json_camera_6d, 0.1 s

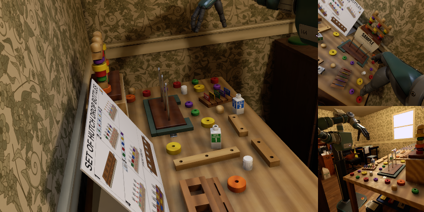R 197 -304 1155, 10 89 45, -96 21 -20, 96, tips 15 -12 123, 21 106 124, 4 106 125, -13 107 122, -28 104 102. Base. Camera 572, -10 -89 -45
{"arm": {"position": [0.197, -0.304, 1.155], "rotation": [0.269, 0.412, -0.871, -0.958, 0.208, -0.198], "gripper": 0.096, "thumb": [0.015, -0.012, 0.123], "index": [0.021, 0.106, 0.124], "middle": [0.004, 0.106, 0.125], "ring": [-0.013, 0.107, 0.122], "little": [-0.028, 0.104, 0.102]}, "base": [0.000, 0.000, 0.000]}

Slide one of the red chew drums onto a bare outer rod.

{"arm": {"position": [0.196, -0.303, 1.153], "rotation": [0.269, 0.412, -0.870, -0.958, 0.209, -0.197], "gripper": 0.096, "thumb": [0.015, -0.012, 0.123], "index": [0.021, 0.106, 0.124], "middle": [0.004, 0.106, 0.125], "ring": [-0.013, 0.107, 0.122], "little": [-0.028, 0.104, 0.102]}, "base": [0.020, 0.026, -0.025]}
